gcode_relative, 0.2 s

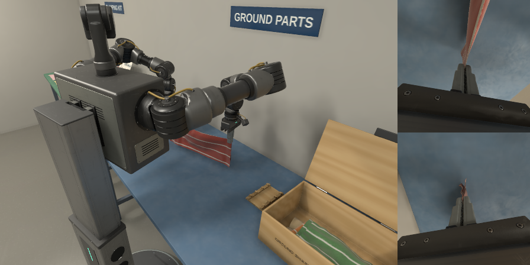R 521 -196 176, 0 0 -100, -100 0 0, 2. L 520 215 176, 0 0 -100, -100 0 0, 2. Base. Camera -370 -711 803, 68 54 -49, 62 -79 -1

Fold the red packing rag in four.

T1 G91 G1 X0.0 Y0.0 Z0.0 A0.0 B0.0 C0.0 S0.0
T2 G91 G1 X0.0 Y0.0 Z0.0 A0.0 B0.0 C0.0 S0.0
